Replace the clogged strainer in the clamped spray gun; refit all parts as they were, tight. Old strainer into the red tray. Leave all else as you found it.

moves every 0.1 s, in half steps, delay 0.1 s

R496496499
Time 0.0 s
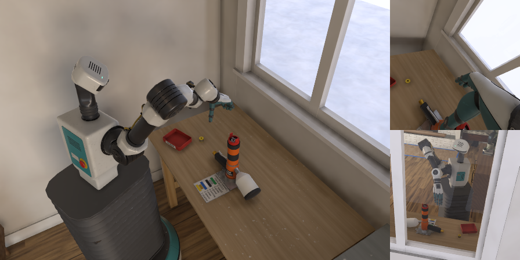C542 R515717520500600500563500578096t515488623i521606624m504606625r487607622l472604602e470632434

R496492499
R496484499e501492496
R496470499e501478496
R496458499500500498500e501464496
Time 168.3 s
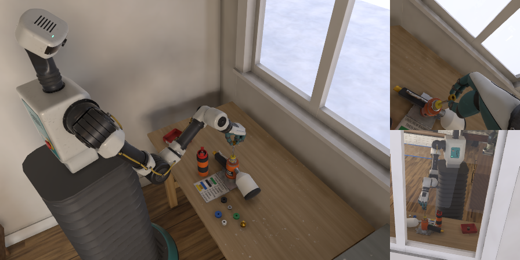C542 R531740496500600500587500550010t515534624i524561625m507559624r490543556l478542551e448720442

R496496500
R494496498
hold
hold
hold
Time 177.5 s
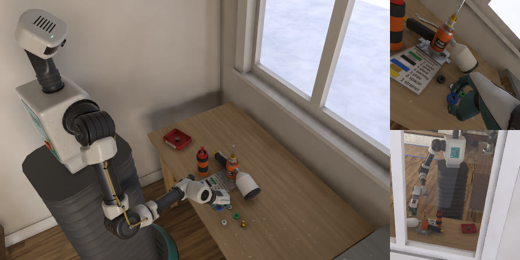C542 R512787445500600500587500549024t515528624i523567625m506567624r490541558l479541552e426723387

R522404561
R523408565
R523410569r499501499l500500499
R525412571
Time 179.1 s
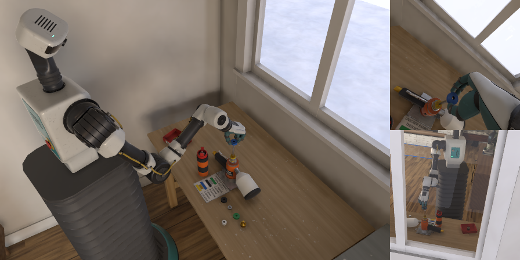C542 R531740496500600500587501549024t515528624i523567625m506567624r490542556l478542551e448720442

hold
R496498500
hold
hold
hold
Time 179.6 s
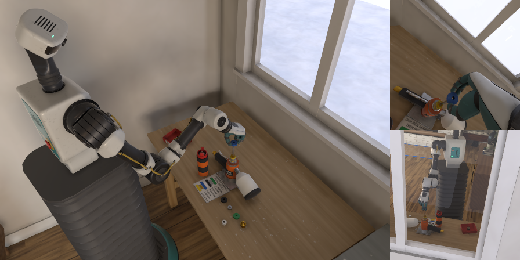C542 R531741496500600500587500549024t515528624i523567625m506567624r490542556l478542551e448720442

hold
R496496498
hold
R496496498
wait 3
R496498500
R494502500502500500500
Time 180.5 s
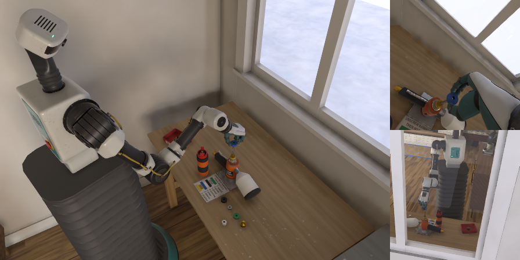C542 R531741495500600500587500549024t515528624i523567625m506567624r490542556l478542551e448721442

R494506500
R496508500
R496510500
Rt500512497i500494499m500494499
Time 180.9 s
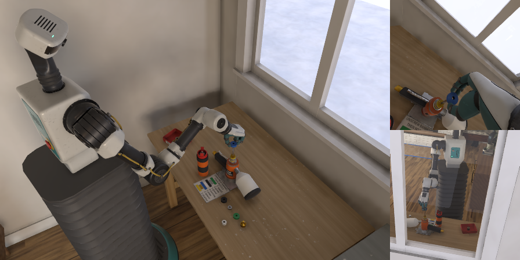C542 R530742495500600501587500549024t515528624i523567625m506567624r490542556l478542551e447721441

R496502500
hold
hold
R496500500
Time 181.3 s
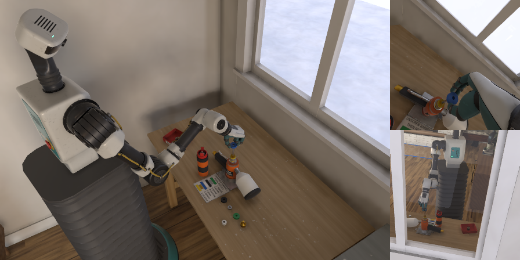C542 R530743495500600501587500549024t515528624i524567625m506568625r490542556l478542551e447721441

R496514500
R498530500
R498542502
R498548502
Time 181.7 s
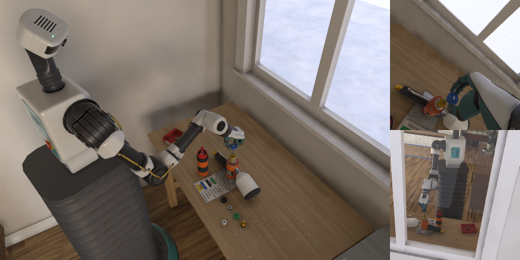C542 R530746495500600501587500549024t514528624i524567625m506568625r490542556l478542551e446722440

R496546500
R496540500
R498524500500500500500
R498510500t503512497m499493497
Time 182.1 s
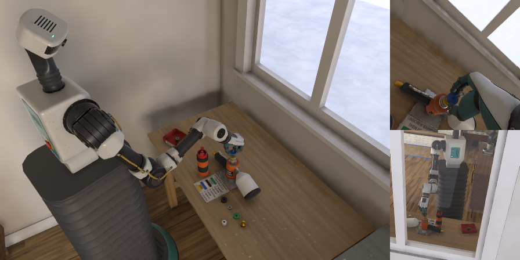C542 R530756495500600501587500549024t514528624i524567625m506568625r490542556l478542551e444723439

hold
hold
hold
R496496500500496500500t501509498i499495499m500496499
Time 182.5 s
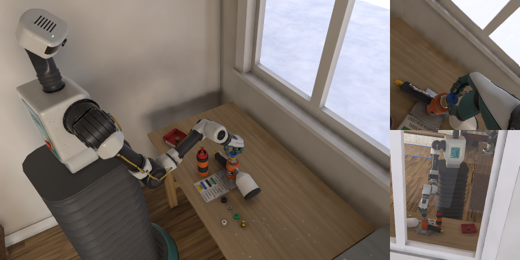C542 R530758495499600501587500549024t515528624i524567625m506567625r490542556l478542551e444723439

R496496500500494500500t500503500i500498500m500499500
R496498500500494500500t500499500i500501500m500501500
R498494500500494500500t500497500i500503500m500503500
R498470500t500495500i500505500m500505500
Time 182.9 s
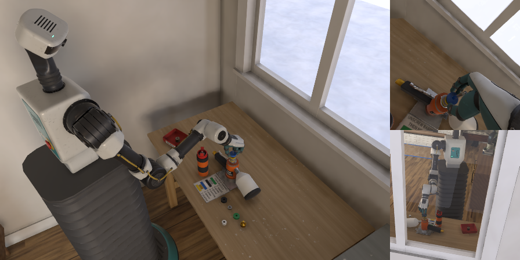C542 R530758495499600501585500552026t515527624i524568625m506568625r490542556l478542551e444723438

R498442502t500493500i500506500m500506500r500500503l500499504
R498416502t500495500i500504500m501504500r500499504l500499503
R496408498r500498507l501498506
R493418482l501499503
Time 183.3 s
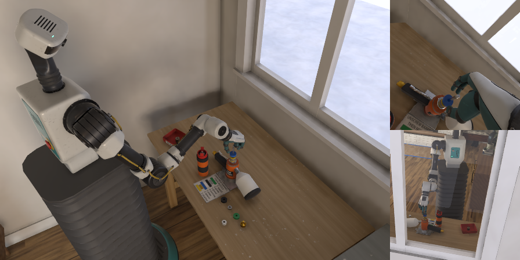C542 R530749495499600501584500554039t515521624i524574625m506574625r490542559l478541554e446722439

R490442462r500501503l500500503
R483484431r500500502l500500502
R480518409500502500500r500500502
R476544397l501500501
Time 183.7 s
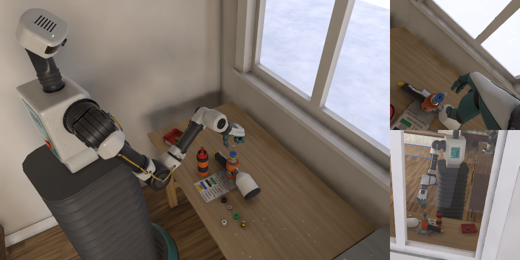C542 R529737488500600501584500554040t515520624i524575625m507575625r490541564l478540558e449722433

R476552399500502500500t500499500l501500501
R476562405
R478566409
R479572411498502500500
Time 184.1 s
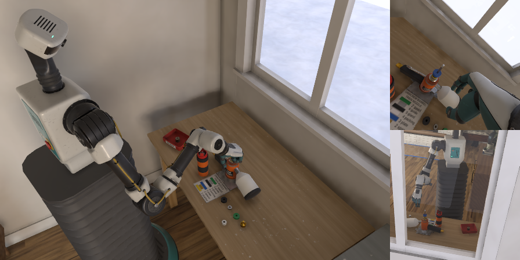C542 R524748468500600501585500552040t515519624i524575625m507575625r490541565l479539559e445724406

R481574413
R481578417500502500500
R481580419500502500500
R481586421
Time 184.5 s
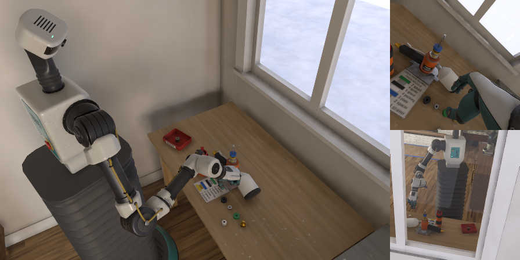C542 R521763450500600500586500552041t515519624i524575625m507575625r490541566l479539559e440718384

R483588427
R487592435500502498500
R488594447
R491586468
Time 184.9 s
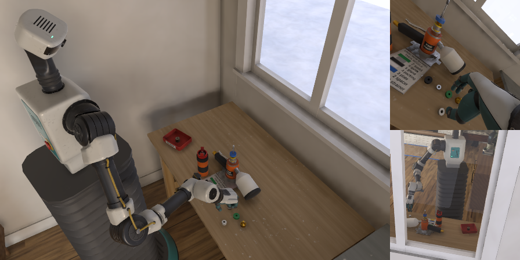C542 R518781435500600500586500551041t515519624i524575625m507575625r490541566l479539559e435714375

R497566486498502500500
R500540498
R500516502
hold
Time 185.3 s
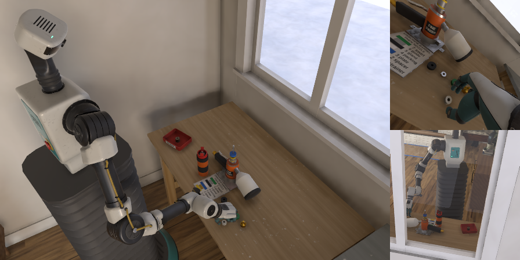C542 R516795430500600500587500550041t515519624i524575625m507575625r490541566l479539559e431718380

hold
hold
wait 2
R500498504
hold
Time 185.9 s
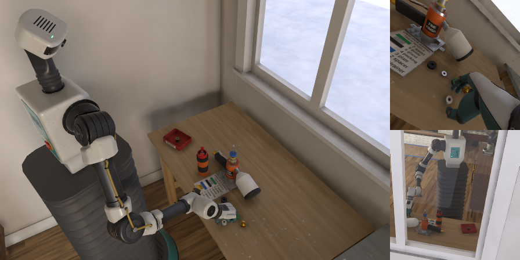C542 R517796431500600500587500550041t515519624i524575625m507575625r490541566l479539559e431718381

R500498504
hold
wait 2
R498506502
R496514502
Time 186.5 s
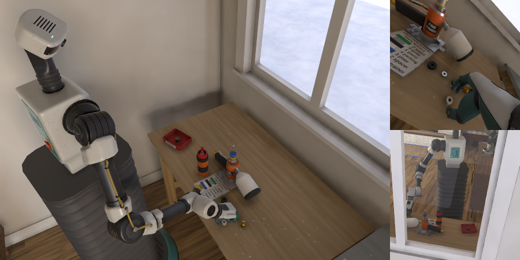C542 R517796431500600500587500550041t515519624i524575625m507575625r490541566l479539559e431719381

R498518502
R500516502
R500510502
hold
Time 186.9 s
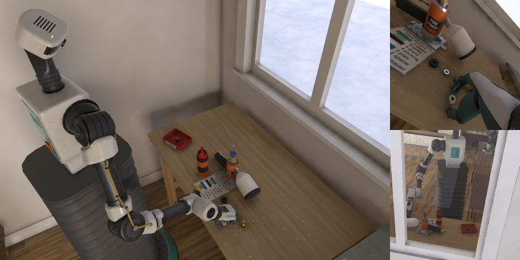C542 R516800431500600500587500550041t515519624i524575625m507575625r490541566l479539559e431720383

hold
hold
Rt500511500i499488500m500488500
hold
Rt500511501i500487500m500487500
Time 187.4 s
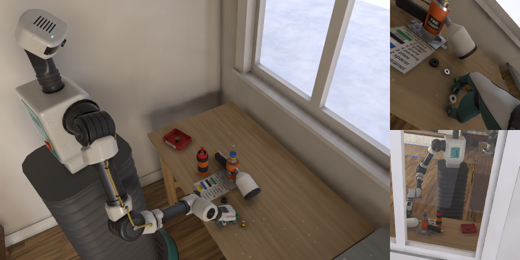C542 R516800431500600500587500550029t515524624i524568626m507568626r490541566l479539559e431720384

Rt500508501i500494500m500494500
Rt500503500i500496500m500496500
Rt500503498i499498499m500498499
Rt501509496i499494498m499495497r500500498l500500498
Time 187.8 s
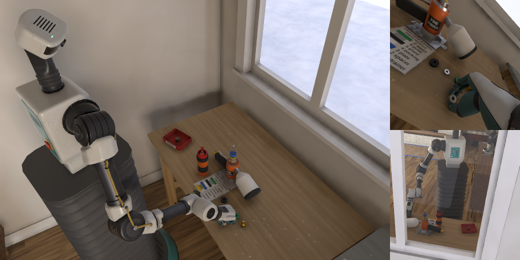C542 R516800431500600500587500550015t515530625i524561626m507561626r490541566l479539559e431720384

Rt502515495i499492497m499493496r500500497
R500494504t502516495l501500497
R500490502t501516495i499491497m500492497r500500497
R500484502r500500497l501501498
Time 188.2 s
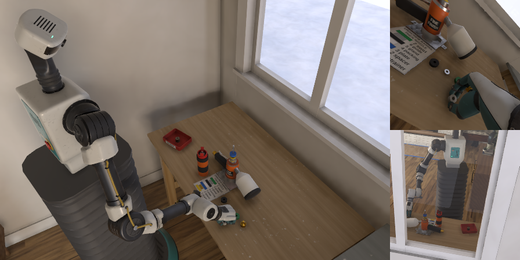C542 R516800431500600500587500550013t515531624i524559625m506559625r490541563l479539556e431720384

R498476502i498492497l500500498
R500454510r500500497l500500498
R503426520
R509404536r500501497l500501498
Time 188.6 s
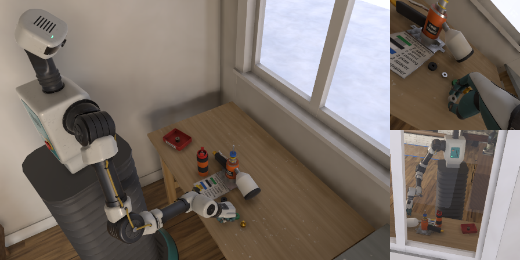C542 R516794432500600500587500550013t515531624i524559625m506559625r490541559l479540554e431719381

R512398555
R513402567
R515404575t502517495r500501498l500501499
R517406579
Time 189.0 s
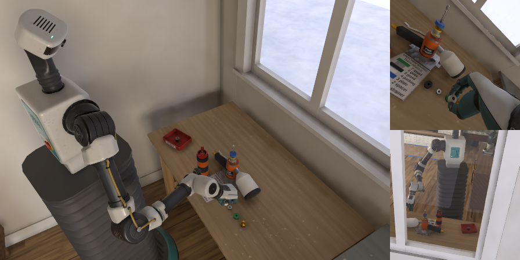C542 R519774442500600500587500550013t515531624i524559625m506559625r490541557l478541552e435717379

R517410583
R517412585
R517416587
R519418589
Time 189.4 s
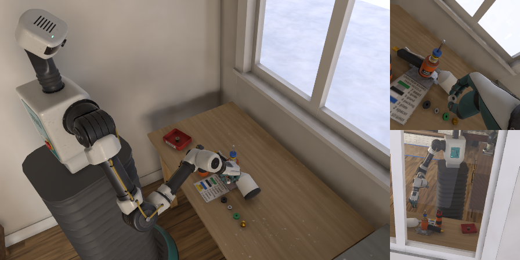C542 R522757458500600500587500550013t515532624i524559625m506559625r490542556l478542551e440721392

R518422591
R520426595
R520430597
R520442597
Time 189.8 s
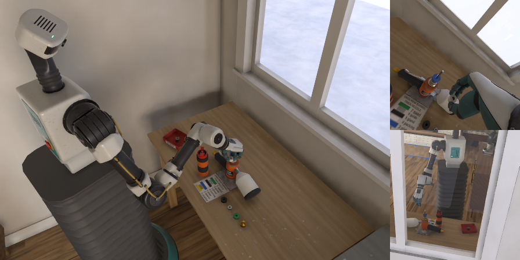C542 R527742477500600500587500550013t515532624i524559625m506559625r490542556l478542551e446724417

R518458595
R515484579
R508514550
R501528524
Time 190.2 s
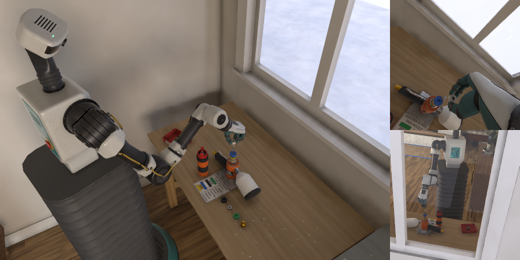C542 R530736494500600500587501550013t515532624i524559625m506559625r490542556l478542551e449720440

R498520506
R498506500
hold
hold
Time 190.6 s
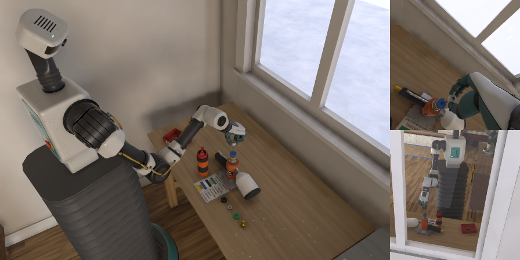C542 R531740496500600500587500550013t515532624i524559625m506559625r490542556l478542551e448720443

hold
hold
R496496500
R494496498
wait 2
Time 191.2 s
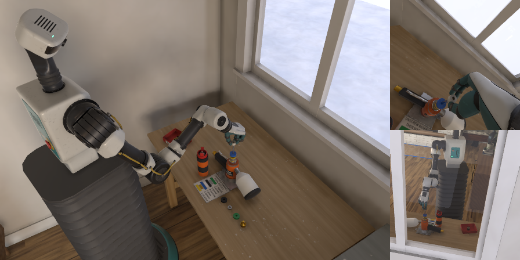C542 R530740496500600500587500550013t515532624i524559625m506559625r490542556l478542551e448720442

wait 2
R498500500502500498500
R498506500
R498510498502500498500
R498510500
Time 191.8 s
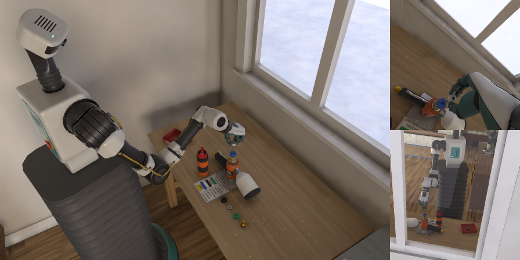C542 R531741495501600501587499550013t515532624i524559625m506559625r490542556l478542551e447721442

R498510500
R496506500
R498496500
hold
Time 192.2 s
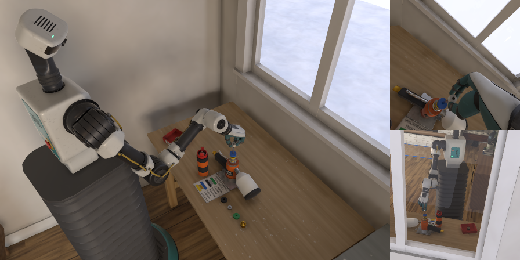C542 R531743495501600501587498550013t515532624i524559625m506560625r490542556l478542551e447721441

hold
R496496500
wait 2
R496498500
R496500500t503524491i498488496m499489495r500501500
R496504500t503526489i498486495m499487494
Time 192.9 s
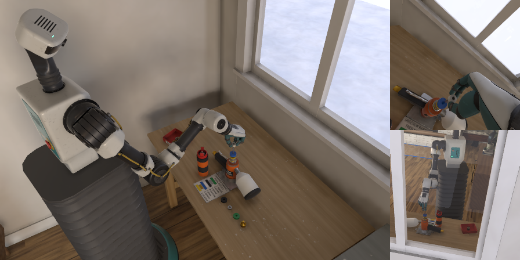C542 R531743495501600501587499550013t515532624i524559625m506560625r490542556l478542551e447721441

R496506500t503527489i497485495m499486494
R496510502
R498514502
R498518500
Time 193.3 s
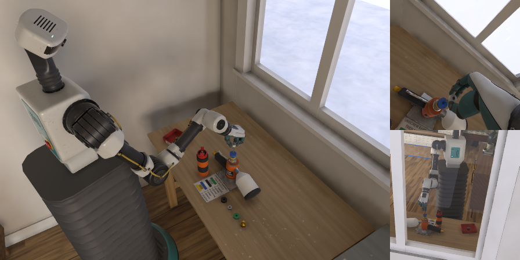C542 R531743495501600501587498550011t515533624i524559626m506560625r490543556l478542551e447721441

R498522498t503525490i498487495
R496526498
R496528500t502523491i498488495m500488494
R496528500i498489496
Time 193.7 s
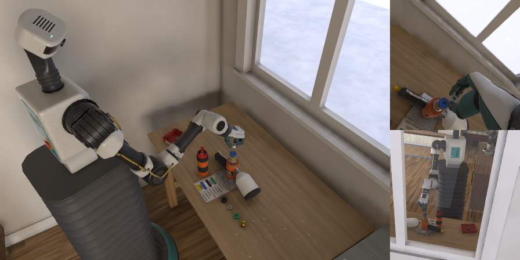C542 R531745496502600502587498550011t515533624i524558625m506559625r490543556l478542551e446722440

R496530500t502522492m500488495
Rt502525491m499488495
Rt502526490i497489496m499487495
R496502498
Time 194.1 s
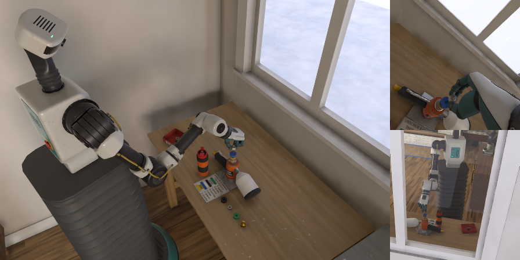C542 R531748496502600502587498550011t515532624i524557625m506559625r490543556l478542551e446722440

R496492498
R498492498t502524491i498488495m499486494
Rt502522491m499486493
Rt501518494i498490497m499489495l500500499
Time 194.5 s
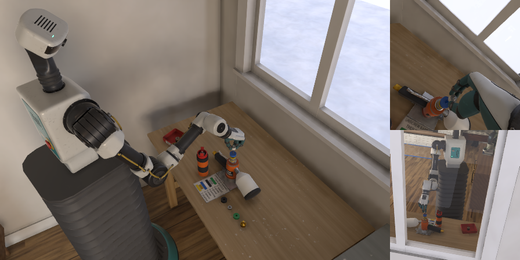C542 R531748496501600501587499550011t515533624i524558625m506560626r490543556l478542551e446722440

Rt501514496i498493498m500491496
Rt501516495i498491497
R496494500500498500500t500508498i499495498m500495498
R496494500500496500500t500501500i501500500m499500500l500500501
R496494500500494500500t500498500i500502500m499502500
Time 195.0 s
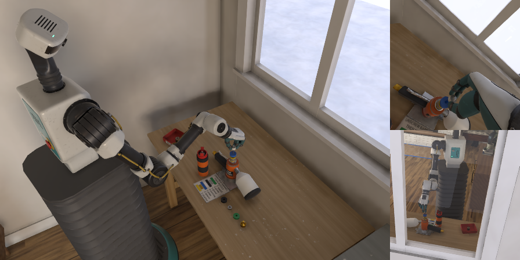C542 R531747496501600501586499550013t515532624i524559626m506560626r490543556l478541550e446722440

R498494500500494498500t500497500i500504500m500504500
R496486498500498500500t500494499i500508499m500506499r500499502l500500501
R494472498498504502500t500495500i500507499m501505499r500500504l501498505
R492466498498508502500t500498500i500504500r500499504l501499503
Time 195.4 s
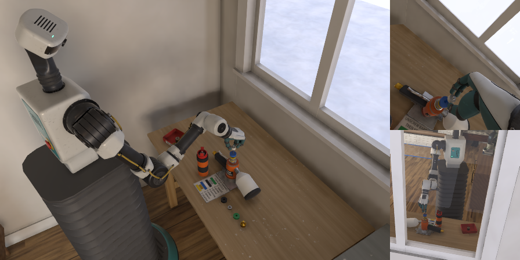C542 R530746495501600501585499552023t515527624i524565625m505566625r490542557l477541552e446722439

R494476500l501498503
Rr500497504l501498503
Rr500498504
R498496500m500499500
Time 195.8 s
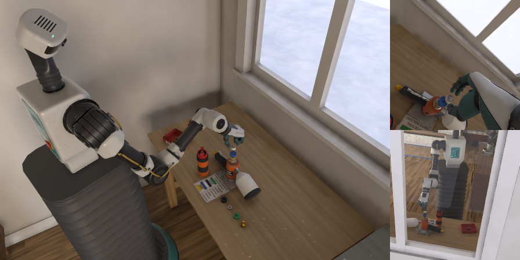C542 R530743495500600500587500550027t515526624i524568626m506568625r490540562l479538557e447721441

Rr500500502l500500501
Rr500500502
Rt500505500i500493500m500495500l500501502
Rt500503500i500497500m500499500
Rt500506499i499497499m500497499r500500499l500501500
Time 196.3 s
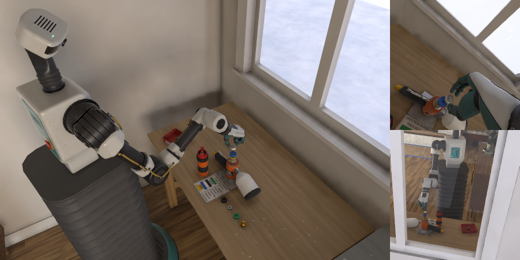C542 R530742495500600500587500550021t515528624i524564626m506564625r490540566l479539559e447721441

Rt500504500i500494500m500495500r500501500l501500500
Ri500495500m500496500
Rt500502501i500495500m500496501r500500501
Rt500503500m500496500
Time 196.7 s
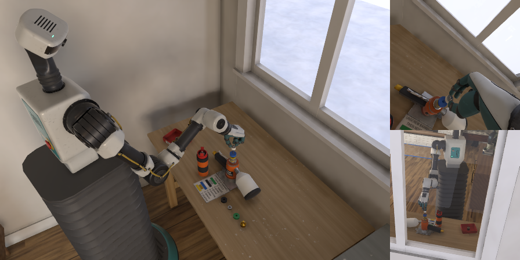C542 R530742495500600500587500550012t515533624i524559626m506560625r490541566l479539559e447721441

Rt500504500i500498500
Rt500504499i500497499m500498499r500500499
Rt500502500i500499500m500499500r499500500
Rt500503499i499498499m500498499
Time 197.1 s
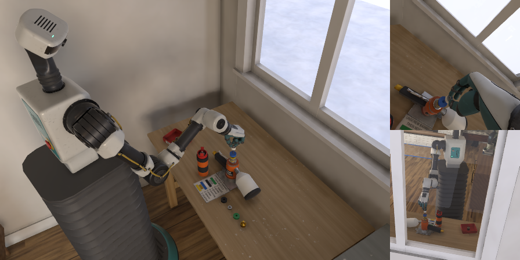C542 R530742495500600500587500550004t515537624i524555625m506557625r490540566l479539559e447721441

R498504502t500499500i500501500m500501500
R498512502t500499500m500501500
R496514502m500501501
R496512500
R496514500
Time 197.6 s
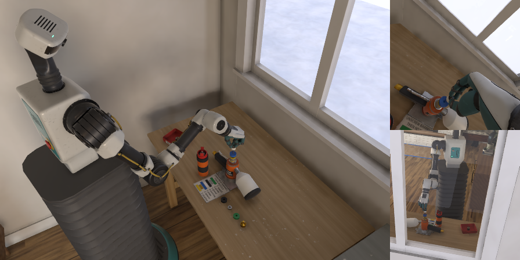C542 R530745495500600500587500550004t515537624i524556625m506557625r490540566l479539559e446721441

R496520500i500501501
R496530500498500502500i500502501
R494542498t500504499i499500500m500499500r500500499l500500499
R494550498t501509497i500499499m500498499r500500497l500500498
